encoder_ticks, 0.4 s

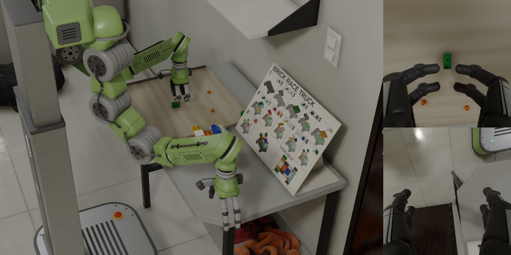R joints 55 -3 39 82 105 165 -33, 311 -529 101, 0 0 -100, 14 99 0, 126, tips 18 -74 147, 18 74 147, -18 74 147, -18 -74 147. L joints -6 -12 42 80 126 141 31, 457 158 46, 0 0 -100, 17 99 0, 24, tips 18 20 131, 18 -20 131, -18 -20 131, -18 20 131. Torso joints 657. Base. Camera -322 -1700 1439, 32 72 -61, 91 -41 0
2677,2009,2495,2985,3240,3926,1677,126,18,-74,147,18,74,147,-18,74,147,-18,-74,147,1982,1907,2523,2959,3476,3652,2405,24,18,20,131,18,-20,131,-18,-20,131,-18,20,131,657,0,0,2048

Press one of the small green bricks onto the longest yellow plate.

2677,2009,2494,2986,3240,3926,1677,126,18,-74,147,18,74,147,-18,74,147,-18,-74,147,1982,1921,2481,2960,3512,3601,2436,24,18,20,131,18,-20,131,-18,-19,131,-18,20,131,657,0,0,2048
